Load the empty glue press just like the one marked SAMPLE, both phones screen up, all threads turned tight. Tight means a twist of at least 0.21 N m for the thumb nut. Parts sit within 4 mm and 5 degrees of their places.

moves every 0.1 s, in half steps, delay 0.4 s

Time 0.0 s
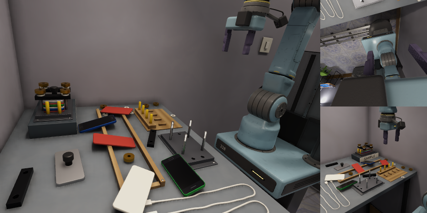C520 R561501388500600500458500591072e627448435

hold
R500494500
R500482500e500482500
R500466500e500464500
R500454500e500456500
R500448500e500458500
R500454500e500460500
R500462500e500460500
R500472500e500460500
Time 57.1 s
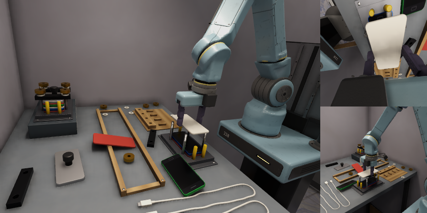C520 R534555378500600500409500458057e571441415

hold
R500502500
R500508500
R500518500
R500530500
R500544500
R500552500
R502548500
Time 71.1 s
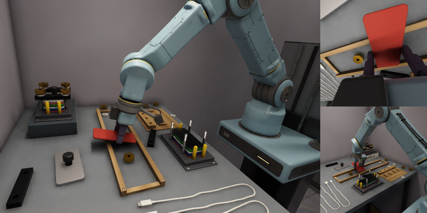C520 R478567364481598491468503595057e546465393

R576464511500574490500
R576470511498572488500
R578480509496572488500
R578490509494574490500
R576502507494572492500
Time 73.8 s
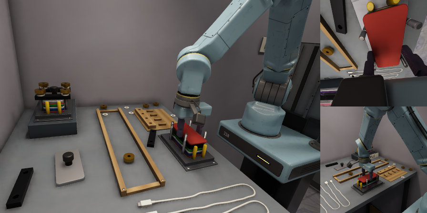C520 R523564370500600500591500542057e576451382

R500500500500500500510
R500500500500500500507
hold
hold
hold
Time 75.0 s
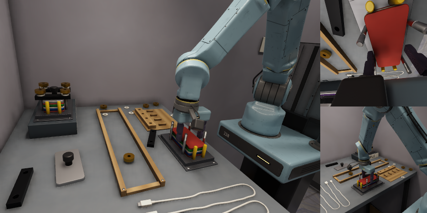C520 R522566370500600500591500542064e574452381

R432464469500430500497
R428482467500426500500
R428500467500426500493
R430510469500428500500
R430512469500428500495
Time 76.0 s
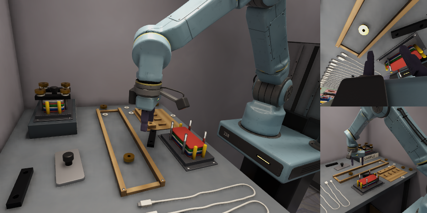C520 R494554357500600500512500599051e557460385

R430512469498428500496
R436512470498434500500
R440510474500440502500
R450512476500446502497
R458520480500456500500
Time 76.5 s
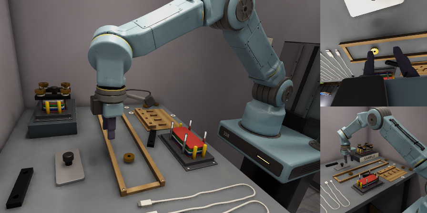C520 R474557349500600501445500583041e541477385

R464524484500466500500
R482514490498482500500
R496504498
hold
hold
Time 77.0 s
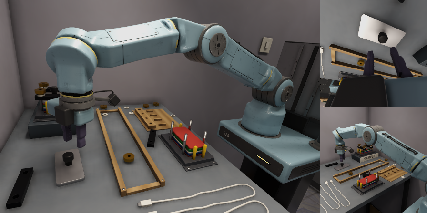C520 R459561342500600500409500542035e529500383

hold
R500502500
R500518500
R500534500
R500538502
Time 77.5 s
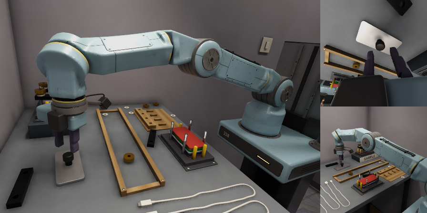C520 R457563341500600500406500535035e527507382

R500532502
R496518502
R492508502
R494502502
hold
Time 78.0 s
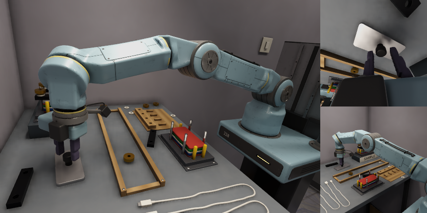C520 R457569341500600500406500535035e527508382

hold
R500500500500500500479
hold
hold
hold
hold
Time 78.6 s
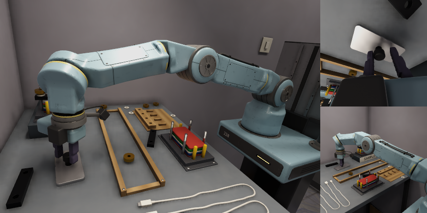C520 R456571341500600500406500535035e526511382

hold
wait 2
R500488500
R502476502
R516470506
R530470514
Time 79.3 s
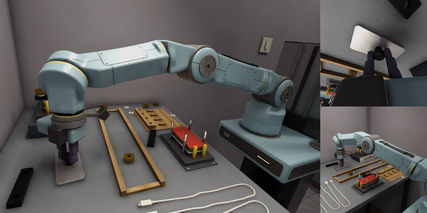C520 R456571341500600500406500535023e526511382

R538468516
R544472518500502500500
R558476524
R570476531500502500500
R578474535500502500500
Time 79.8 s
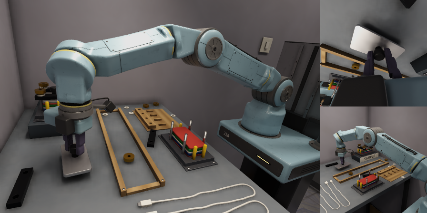C520 R460565343500600500406500535023e528501384

R588472539502504500500
R594470541
R598470541500502498500
R596470541500504498500
R596470541
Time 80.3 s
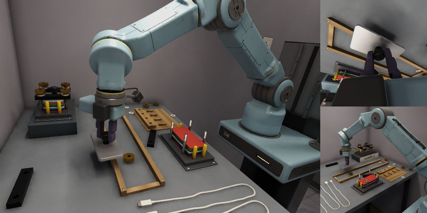C520 R478559351500600499407500537023e539475391

R598472541502502500500
R596474541502502498500
R596478539500504498500
R598484541
R582496535
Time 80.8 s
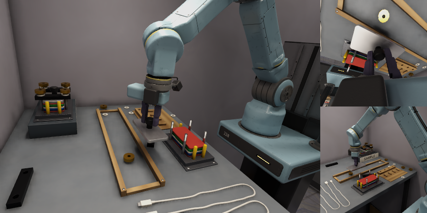C520 R504551363499600500408500540023e557453400

R554512522502502498500
R528518512
R510508504500500500500
R502500500
hold
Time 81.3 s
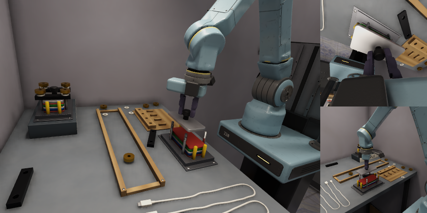C520 R528547373500600500409500542023e575441408

hold
hold
hold
R500504500
R500508500
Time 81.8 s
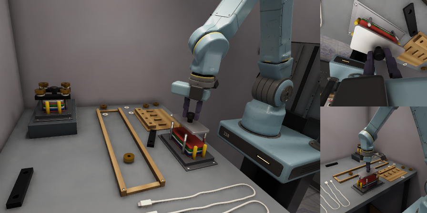C520 R531549374500600500409500543023e576440408

R500512500
R500518500
R500530500
R500538500
R500532500
R502522502
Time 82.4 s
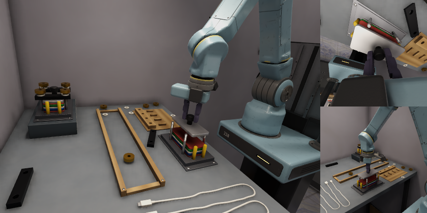C520 R531552374500600500409500542023e575441408

R502510500
R500504500
hold
hold
R500500500500500500515
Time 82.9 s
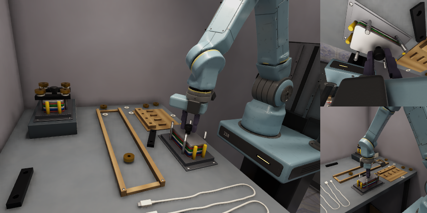C520 R531560374500600500409500543023e570444405

hold
hold
hold
hold
hold
R502500498
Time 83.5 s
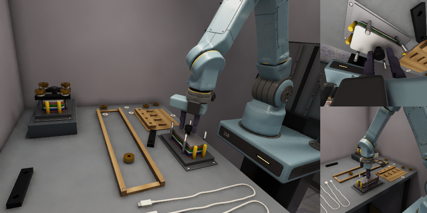C520 R531560374500600500409500543033e570444404

R508498496
R508484496
R504462498
R490446502500496500500
R472440508500488500500
R446454514500478498500
R420478519500466500500
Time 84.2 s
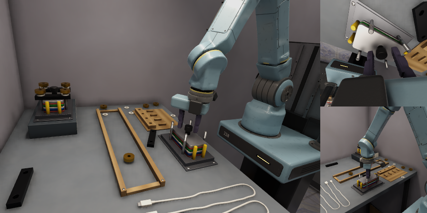C520 R532557373500600500409500542038e573442406

R414512519500462500500
R424536519500466500500
R440560516500474500496e434540489
R460582510500484500500
R478584504500490502500
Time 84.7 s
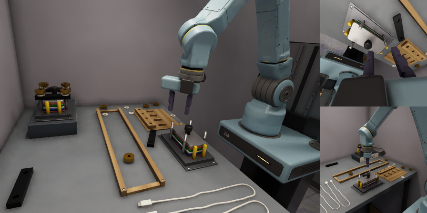C520 R521546376500600500404500527038e572442410

R486568504500494502500
R494542502
R498518500
hold
hold
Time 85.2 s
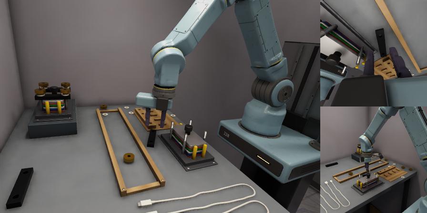C520 R506563379500600500400500505034e554453408

hold
hold
R500516500
R500530500498500498500
R500532500
R500524500500500500500
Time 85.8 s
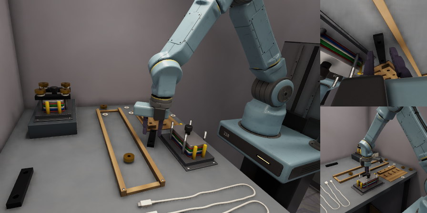C520 R505569380500600500400500504034e551456407

R496514500
R490504500
R492500502
hold
R500500500
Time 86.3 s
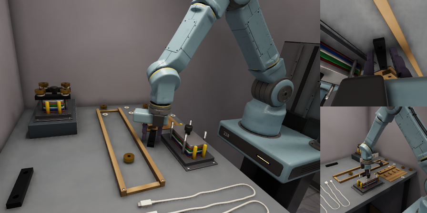C520 R505575380501600500400501504034e547459406

R500500500500500500478
hold
hold
hold
hold
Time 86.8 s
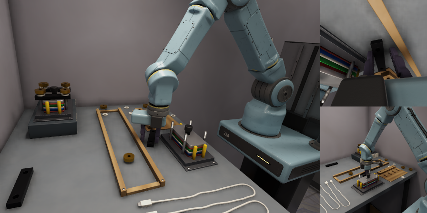C520 R504576380500600500400500504034e546460406

hold
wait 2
R500482500
R502462498500502500500
R508438494500510500500
R516420488500520500500
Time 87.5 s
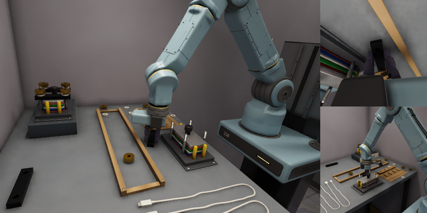C520 R504576380500600500400500504021e546460406

R528416480500534500500
R536422472500548500500
R544444466502556500500
R550462462502562500500
R552480460500566500500
